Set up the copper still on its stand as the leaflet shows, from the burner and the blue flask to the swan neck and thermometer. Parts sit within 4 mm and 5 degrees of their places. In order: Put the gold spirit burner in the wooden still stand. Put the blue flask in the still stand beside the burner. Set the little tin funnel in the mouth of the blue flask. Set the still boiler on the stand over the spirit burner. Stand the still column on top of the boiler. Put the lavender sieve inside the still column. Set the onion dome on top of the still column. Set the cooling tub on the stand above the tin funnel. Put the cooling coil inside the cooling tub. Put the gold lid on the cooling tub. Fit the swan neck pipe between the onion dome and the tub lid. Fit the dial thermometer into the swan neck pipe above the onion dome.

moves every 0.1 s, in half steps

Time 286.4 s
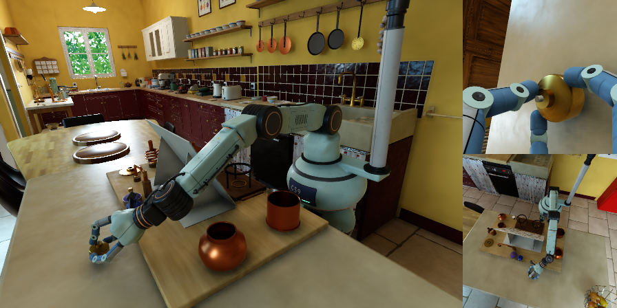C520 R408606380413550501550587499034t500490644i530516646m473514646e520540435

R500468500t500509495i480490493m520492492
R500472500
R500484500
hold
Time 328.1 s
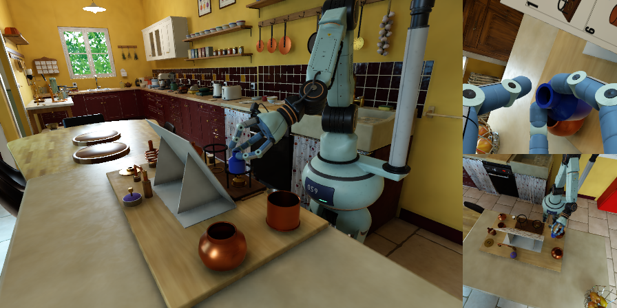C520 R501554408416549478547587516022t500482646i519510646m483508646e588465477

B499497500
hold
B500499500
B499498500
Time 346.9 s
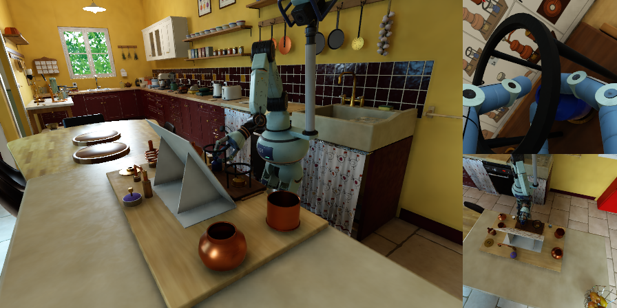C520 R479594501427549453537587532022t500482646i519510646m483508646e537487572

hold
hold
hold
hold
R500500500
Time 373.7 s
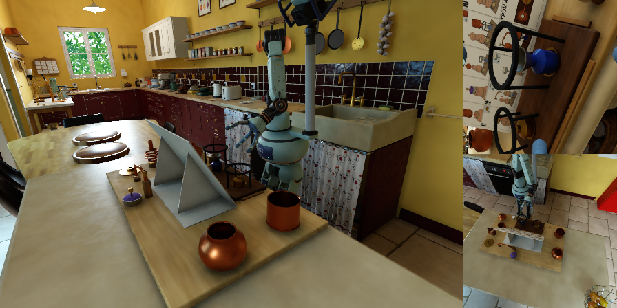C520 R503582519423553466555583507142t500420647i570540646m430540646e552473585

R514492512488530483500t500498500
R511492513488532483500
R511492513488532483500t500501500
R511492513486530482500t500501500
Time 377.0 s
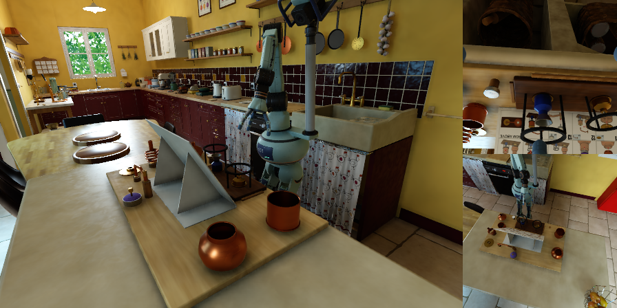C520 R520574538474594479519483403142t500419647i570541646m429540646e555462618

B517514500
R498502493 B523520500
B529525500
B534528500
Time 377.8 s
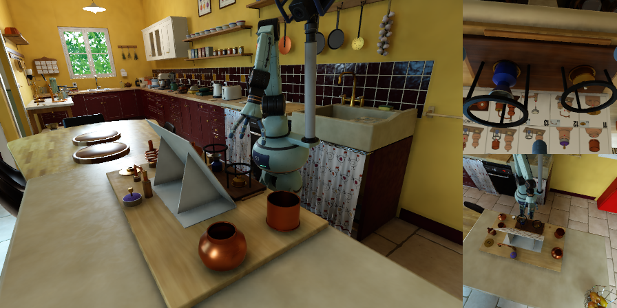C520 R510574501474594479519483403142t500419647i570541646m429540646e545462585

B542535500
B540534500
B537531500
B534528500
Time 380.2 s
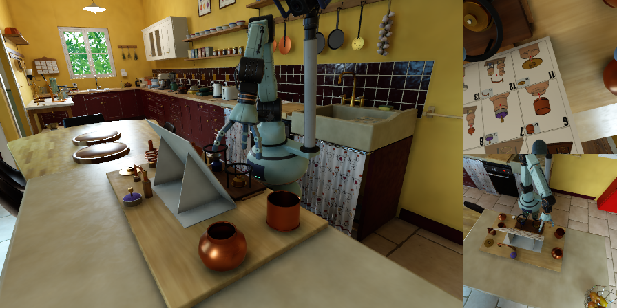C520 R504564439483598487474483405142t500419647i570541646m429540646e530468527

R520478414495534486500
R516484411493534486500
R512492412493534488500
R506498413493534488500
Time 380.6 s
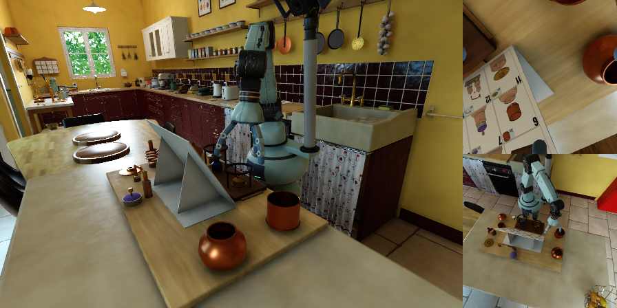C520 R507562420490599487449483416142t500419647i570541646m429540646e529475513

R502504412490534489500
R495512412488534489500
R491518413488534489500
R483526419488534491500
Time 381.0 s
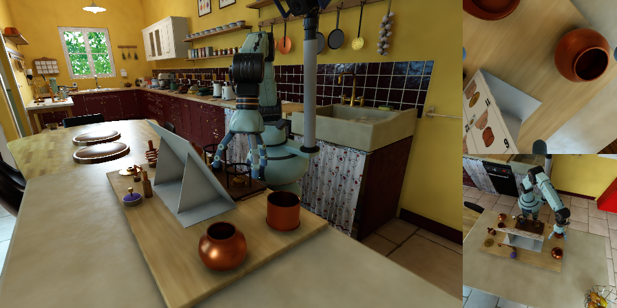C520 R506564401494598482428483433142t500419647i570541646m429540646e526486498

R474532423487534493500
R467540428487534493500
R461546432485534492500
R459548442485532494500
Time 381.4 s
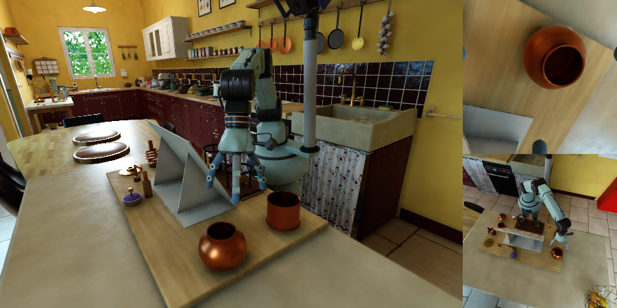C520 R499573385494597475412483456142t500419647i570541646m429540646e523500487

R461546449487530495500
R465540458489526495500
R471534466490522498500
R480526474492516500500
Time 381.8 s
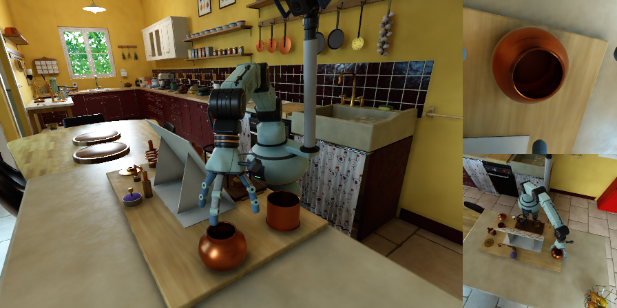C520 R492582377492595469405484474142t500419647i570541646m429540646e519512480

R488520483494512500500
R494512492
hold
R500500500
R500500500500500500500
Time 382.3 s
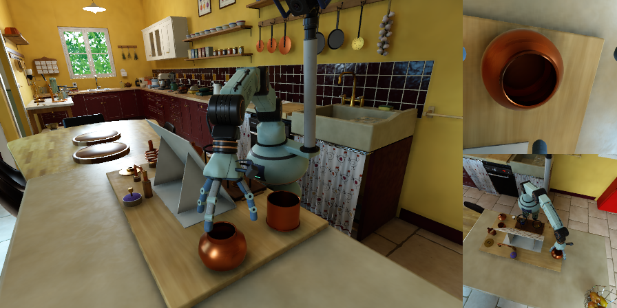C520 R491584375491594468404483478142t500419647i570541646m429540646e519514479

hold
R500502500
R500516500
R500534500
R500548502
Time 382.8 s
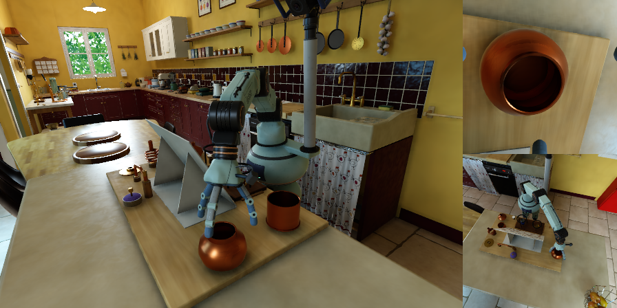C520 R491589375491594468404483478142t500419647i570541646m429540646e519515478

R500552502
R498550500
R500548500
R500542500
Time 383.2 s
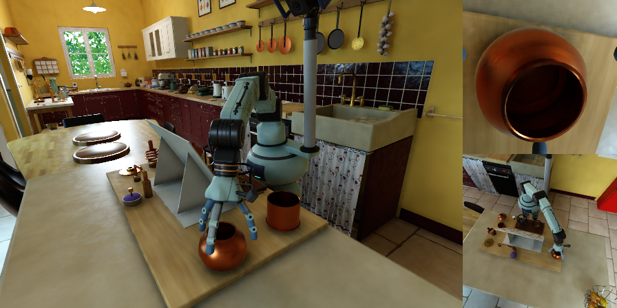C520 R491600375491594468404483478142t500419647i570541646m429540646e518519477

R500534500
R500528502
R500526500
R500516500
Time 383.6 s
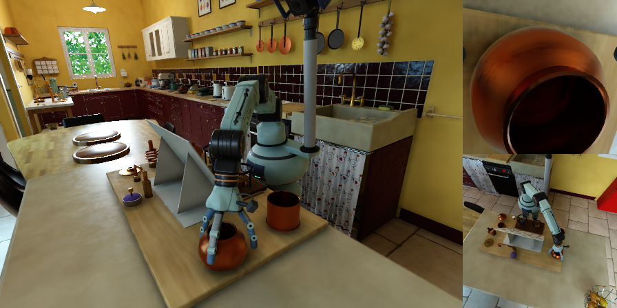C520 R491606375491594468404483478142t500419647i570541646m429540646e518521476

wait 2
Rt500505500i495497500m505498500
hold
Rm504498500
Rt500503500i496498500m504498500
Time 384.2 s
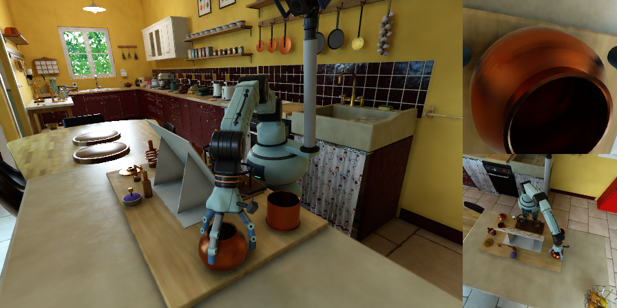C520 R491606375491594468404483478135t500424647i565538647m435538647e518521476

Rt500503500i496497500m504497500
Ri496497500m504497500
Rt500503500i496497500m504498500
Rt500503500i496498500m504498500
Rt500503500i496498500m504498500
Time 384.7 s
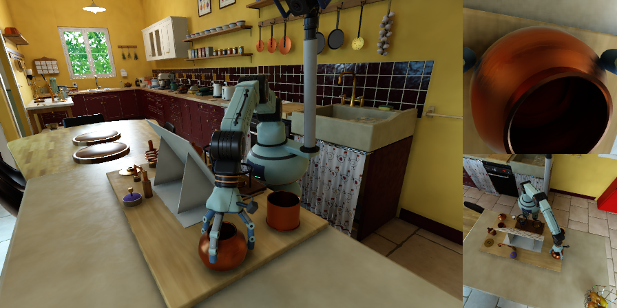C520 R491606375491594468404483478123t500429647i559534647m440535647e518521476

Rt500503500i496498500m504498500
Rt500503500i500501500m504498500
Rt500504500i501501500m500500499
Rt500504500m499500500
hold
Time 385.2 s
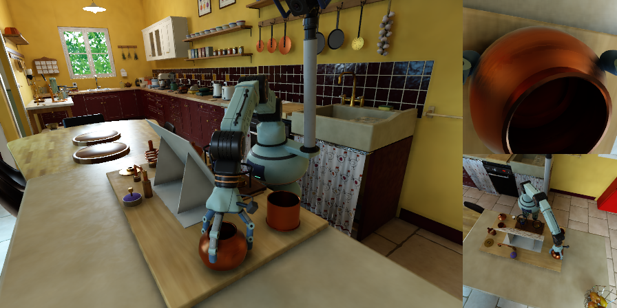C520 R491606375491594468404483478118t500434647i559534647m442533646e518521476

Ri494496501m507496501
Rt500509501i485491501m517491501
Rt500517501i476486501m525486500
Rt500518500i476486500
R500498500m523487499
R500488500
R500478500m523486499
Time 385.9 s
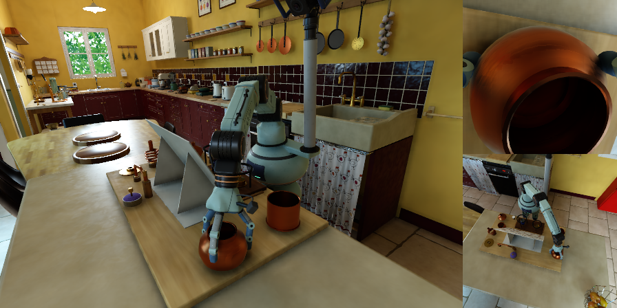C520 R491605375491594468404483478113t500435647i556532647m445531647e518521476

R500468500
R500464502
R500466500
R500472500
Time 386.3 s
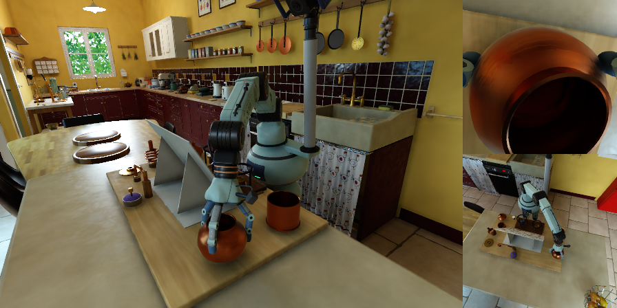C520 R491599375491594468404483478113t500435647i556532647m444531647e518519477

R502482500
hold
hold
R500498502
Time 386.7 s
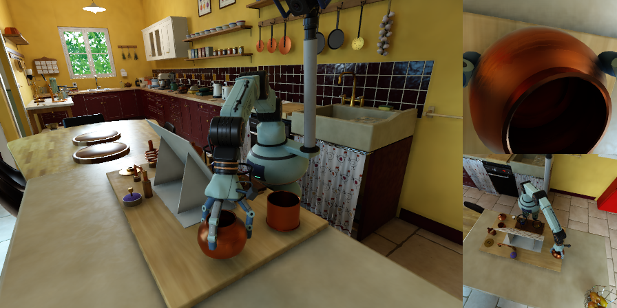C520 R491597375491594468404483478113t500435647i556532647m444531647e518518477

R501494504
R505482512500502500500
R513470524500506500500t500518501i478485500
R525458541500510500500
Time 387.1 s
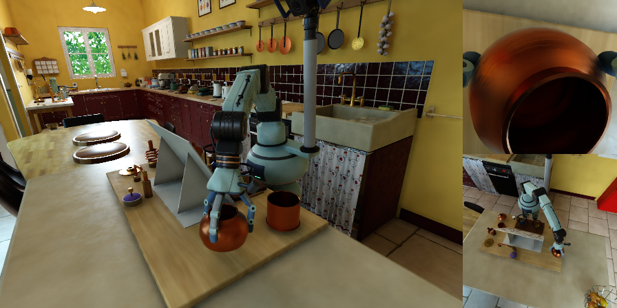C520 R492593379490594468403483481113t500435647i556532647m444531647e519513480

R535454558500512500500
R542452570500514500500
R544450579500516498500
R542452585502518499500
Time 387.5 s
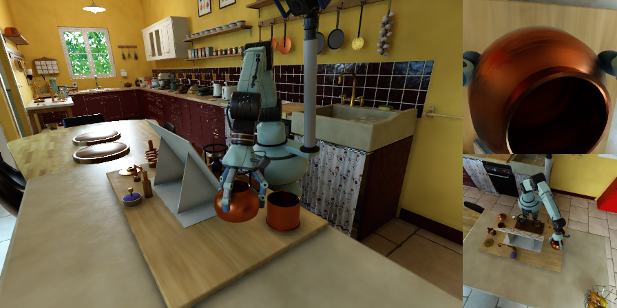C520 R501583394487594469402484492113t500435647i557532647m445531647e524494491

R540454588502518500500
R532458593502516500500
R527462596500516498500
R518466599500518498500
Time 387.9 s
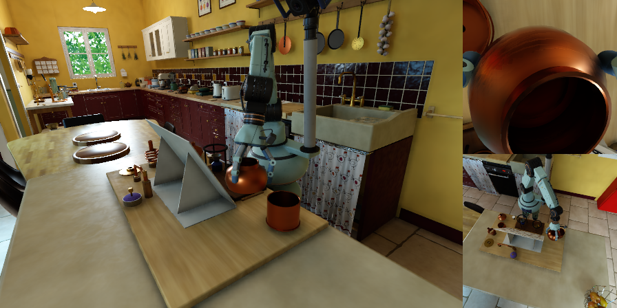C520 R508575414483594470401484504113t500435647i557532647m445531647e529478508

R509470601502518500500
R503478602502518500500
R499486603502518499500
R494496604502516499500
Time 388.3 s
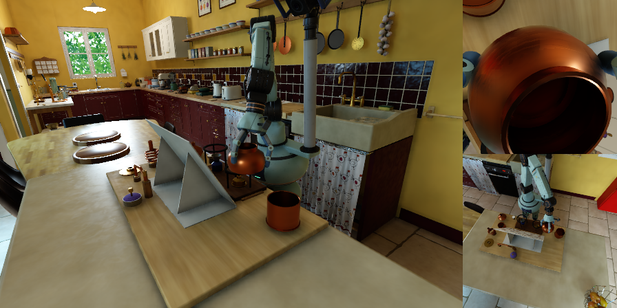C520 R508571436480594473403484517113t500435647i557532647m445531647e531468526

R489506602502516500500
R483518599502518500500
R479524590502516500500i478485500m522486500
R480524578502514499500
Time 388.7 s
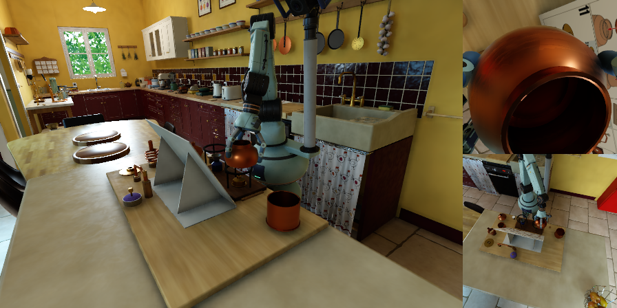C520 R504576457476594476406484528113t500435647i557532647m445531647e533464539

R484520562502512499500
R488518547502508500500
R494514533502506500500
R498506518
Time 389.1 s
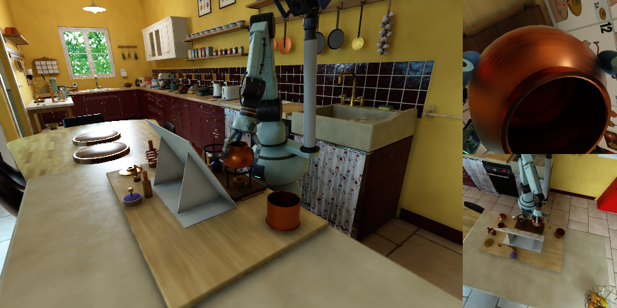C520 R502580466475594478407484534113t500435647i557532647m444531647e533463544

hold
R500498500
hold
R500500500
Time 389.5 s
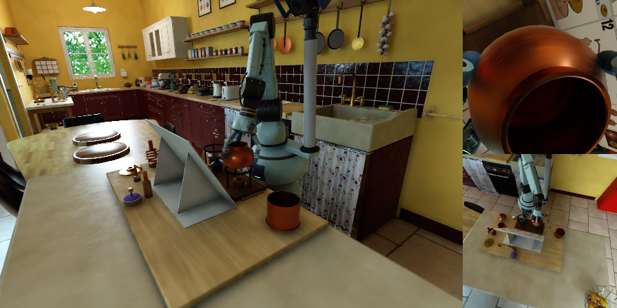C520 R502580466475594478407484534113t500435647i557532647m444531647e533463544

R500508500
R500516500
R500516500
R500512500
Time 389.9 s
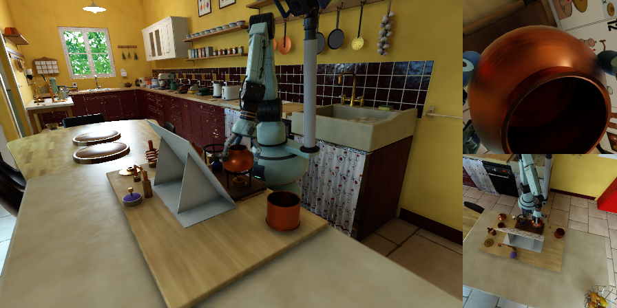C520 R502583466475594478407484534113t500435647i557532647m444531647e532463541

R500508502
R500506502
R502508500i479484500m522485499
R502508500
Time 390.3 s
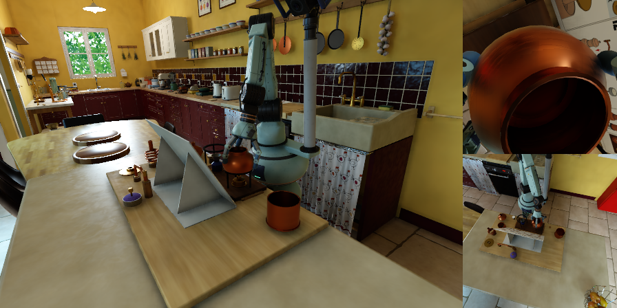C520 R502585466475594478407484534113t500434647i557531647m444530647e532464540

R500506500
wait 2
R500502498t500509501i489492501m511493501
Rt500501500i499500500m500500501
Rt500498500i502501500m498501500
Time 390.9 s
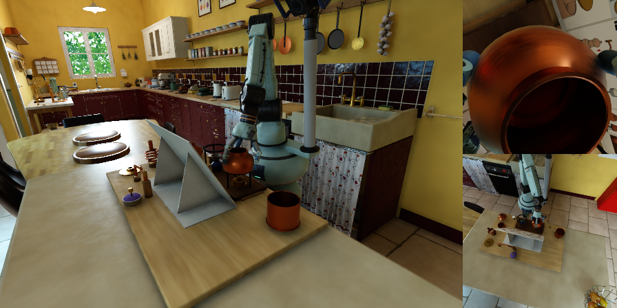C520 R502586466475594478407483534116t500433647i558532647m443531647e531464539

Rt500496500i504502500m497502500
Rt500489500i509505501m491505500
Rt500491500i508505500m490507500
Rt500495500i504503500m494505500
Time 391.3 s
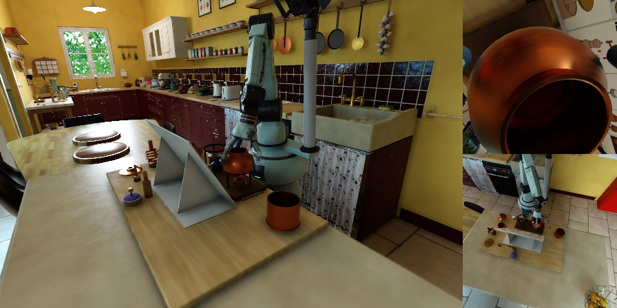C520 R502586466475594478407484534136t500423647i566537647m434537647e531464539

hold
Rt500501500
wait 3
R500482500
R500460500
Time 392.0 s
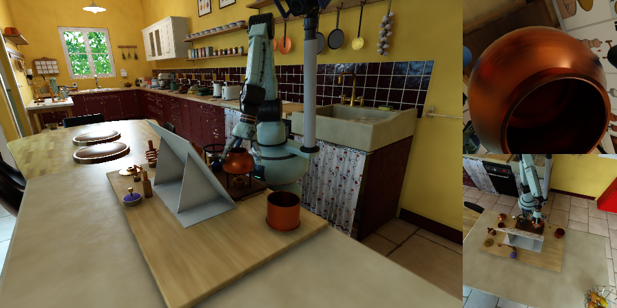C520 R502585466475594478407484534136t500424647i566537647m433538647e532464540

R500444502
R500434500
R500428500
R497432503t500506500i496498500m505498500
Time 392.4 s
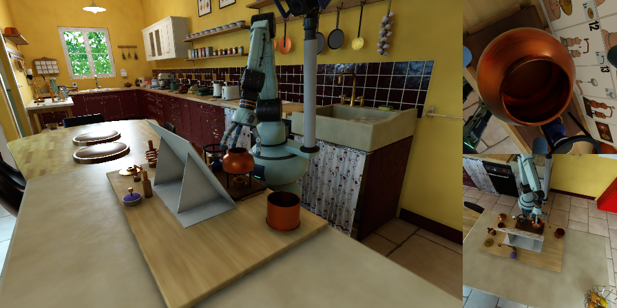C520 R502571466475594478407484534136t500424647i566537647m433538647e535462550

R479444517503502497500t500512500i490495500m510494500
R458458537508504494500
R439472555508504492500t500508499i491495499m509495499
R430484565509504490500t500505500i491495500m509495500
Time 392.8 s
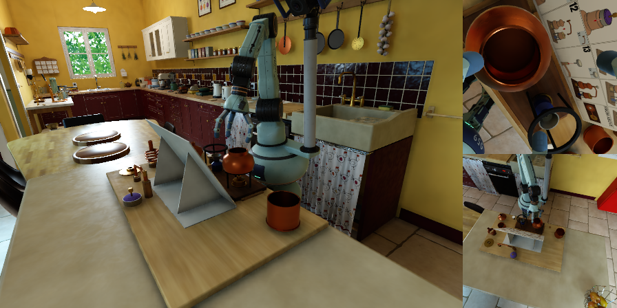C520 R494561474479596482407486535113t500436647i556532647m444532647e537461557

R428490573509504488500t500504500i496498500m504498500
R428494573507504489500t500505500i496498500m504498500
R429500575502504490500t500498500i496498500m504498500
R435506578501506490500t500504501i488493500m512493500
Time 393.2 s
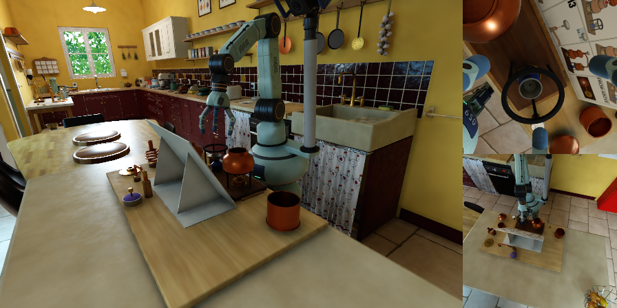C520 R479560490488598486407494537100t500441647i550529647m450529647e539461558

R437514579501506490500t500501500i499500500m501499500
R437522579498504491500t500509500i493496500m507495500
R433530576496504493500t500501500i505503500m495503500
R430536567495506495500
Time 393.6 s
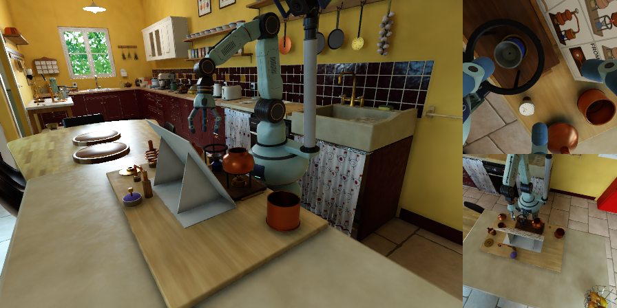C520 R465564507495598483409502540088t500445647i544525647m456525647e535461555

R426542558495506497500t500498500
R425546553492506498500
R423548551491506502500
R422550548491508504500
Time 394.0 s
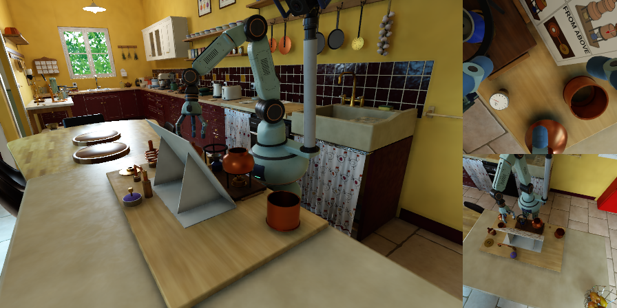C520 R449574519496597477410507544097t500443647i549528647m451528647e521464551

R423550544491508504500
R430548542490508506500
R439542536492506506500
R449536530494506507500
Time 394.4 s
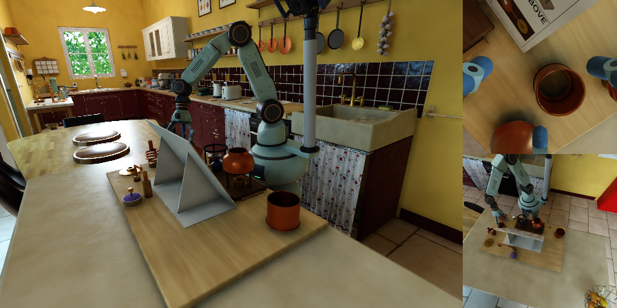C520 R433584528492595471413508548097t500443647i549528647m451528647e506469552

R462528521496504507500
R474522514497504505500
R486512507
hold
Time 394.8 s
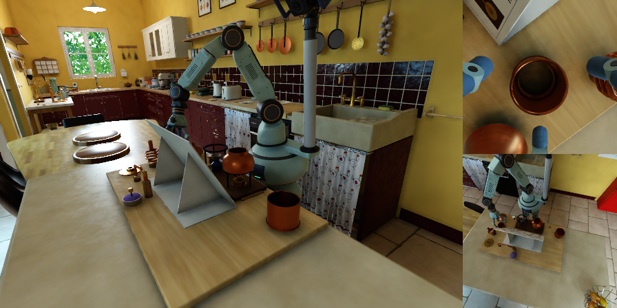C520 R427589531489594468414506550097t500443647i549528647m451528647e500472553

hold
hold
R500514502
R497528505
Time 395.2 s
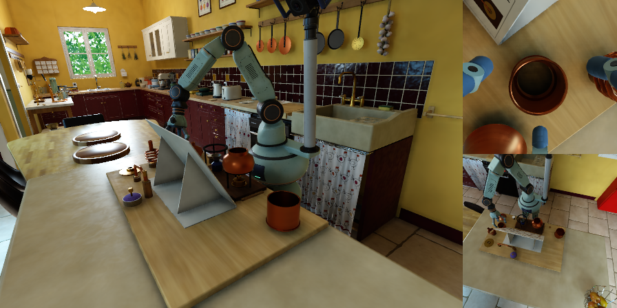C520 R427590531488594468414506550097t500443647i549528647m451528647e499472553

R497536505
R499540504
R500538502
R500532500
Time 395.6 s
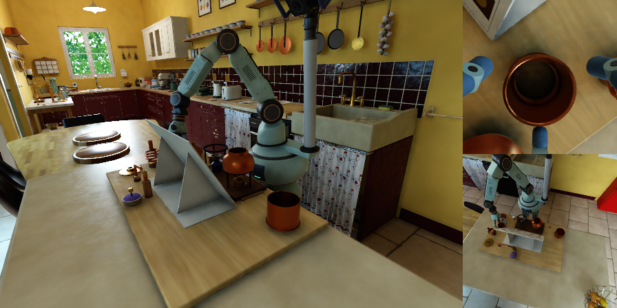C520 R426598532488594468414506550097t500443647i549528647m451528647e494475553

R498524500
R500522500
R500512500
hold
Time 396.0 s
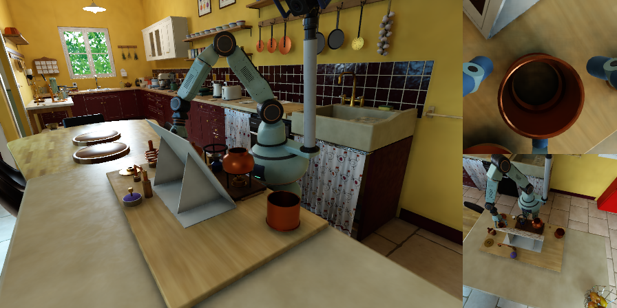C520 R426602532488594468414506550097t500443647i549528647m451528647e491477553

hold
Rt500506500i496498500m504498500
hold
Rm504498500
Rt500502500i496498500m504498500
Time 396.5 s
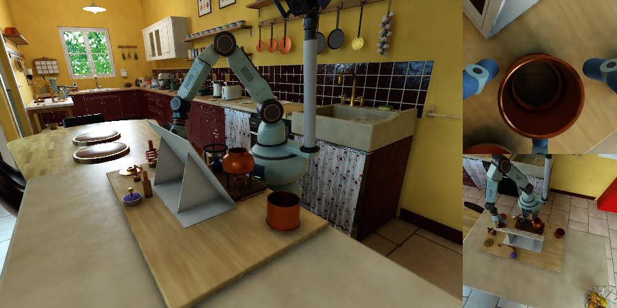C520 R426602532488594468414506550088t500449647i545526647m455527647e491477553

Rt500504500i496498500m504497500
Ri496498500m504497500
Rt500504500i496497500m504497500
Rt500505500i496497500m504498500
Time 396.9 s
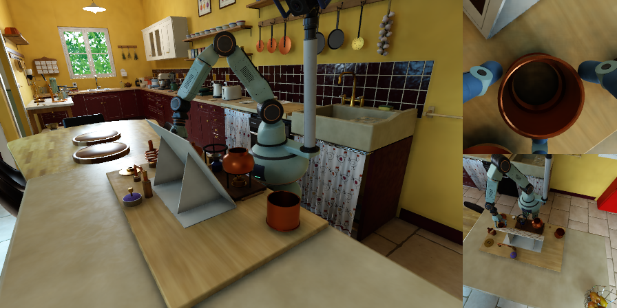C520 R426602532488594468414506550078t500453647i541524647m459523647e491477553

Rt500505500i496497500m504498500
Rt500505500i496497500m504498500
Rt500505500i499500500m501500500
Rt500504499i494497499m505497499
Rt500510498i486492497m514492497
Rt500516496i478487494m522487494
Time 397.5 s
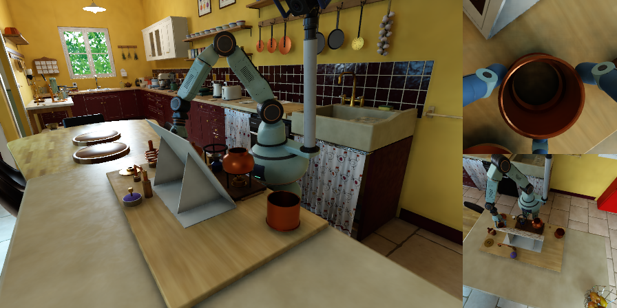C520 R426602532488594468414506550071t500458647i538522647m461523647e491477553

R500496500t500517495i478487493m523487493
R500486500
R500474500
R500468500
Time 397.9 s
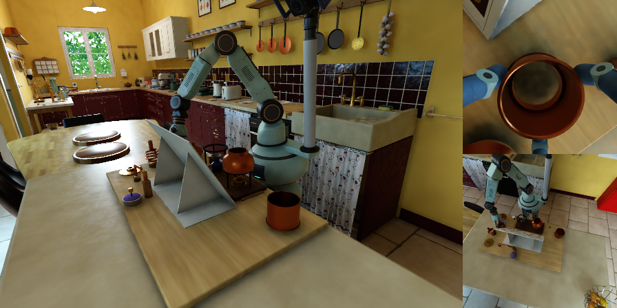C520 R426600532488594469414506550069t500459646i537522646m462522647e493476553

R500470500
R500472502
R500478502
hold
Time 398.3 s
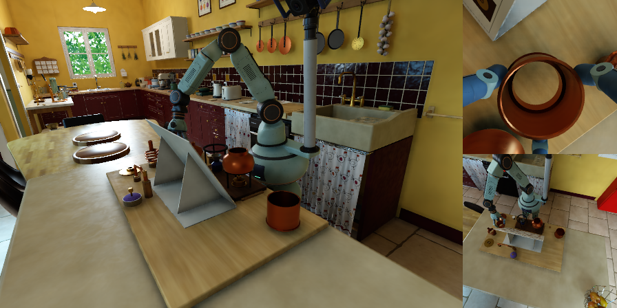C520 R426594532488594469414506550069t500459646i537522646m462522647e496474553

hold
hold
R507480496
R517462492
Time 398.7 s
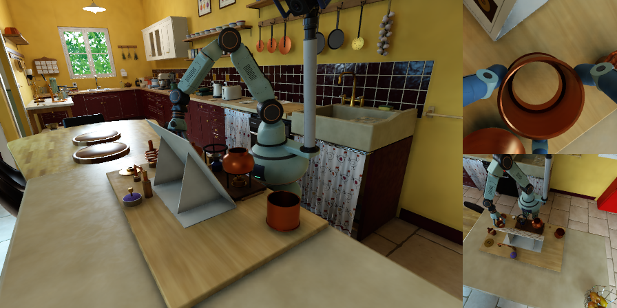C520 R427592532488594468414506550069t500459646i537522646m462522647e498473553

R533448484
R550442475
R564440467500502500500
R571442462
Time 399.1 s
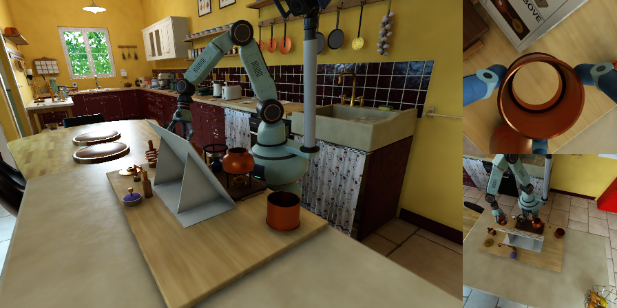C520 R436580527487594469414506551069t500459646i537522646m462522647e512466553

R576442459
R577444456500500498500
R574448451
R574448444500502498500
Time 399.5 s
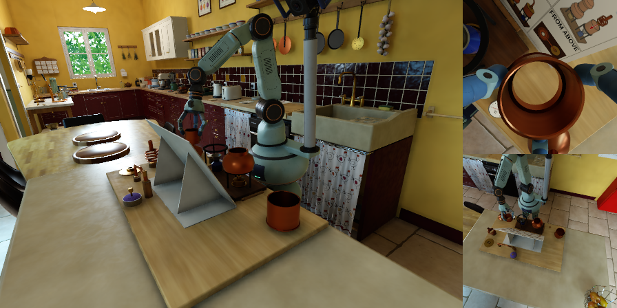C520 R453568517487594469415505552069t500459646i537522646m462522647e532462554

R567450439
R561454431
R553458421500500498500
R548464415
